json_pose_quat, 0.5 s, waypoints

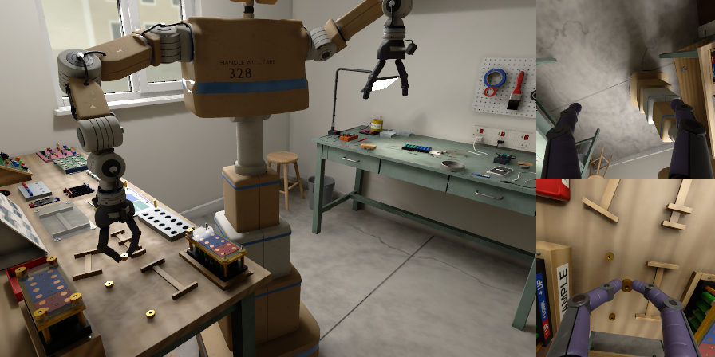R 361 -481 890, 1 0 -100, -47 88 -1, 12, tips 0 -13 146, 0 16 146. L 362 303 1242, 0 0 -100, 0 -100 0, 126, tips 0 75 146, 0 -74 147. Base. Camera 1157 -441 1371, -85 38 -36, 41 91 0
{"right": {"position": [0.361, -0.481, 0.890], "rotation": [0.005, -0.242, 0.970, -0.002], "gripper": 0.012, "thumb": [0.000, -0.013, 0.146], "index": [0.000, 0.016, 0.146]}, "left": {"position": [0.362, 0.303, 1.242], "rotation": [0.000, -1.000, -0.001, 0.001], "gripper": 0.126, "thumb": [0.000, 0.075, 0.146], "index": [0.000, -0.074, 0.147]}, "base": [0.000, 0.000, 0.000]}

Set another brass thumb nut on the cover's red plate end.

{"right": {"position": [0.375, -0.431, 0.931], "rotation": [0.001, -0.535, 0.845, -0.001], "gripper": 0.000, "thumb": [0.000, -0.005, 0.143], "index": [0.000, 0.004, 0.142]}, "left": {"position": [0.362, 0.304, 1.242], "rotation": [0.000, -1.000, -0.001, 0.000]}, "base": [0.000, 0.000, 0.001]}
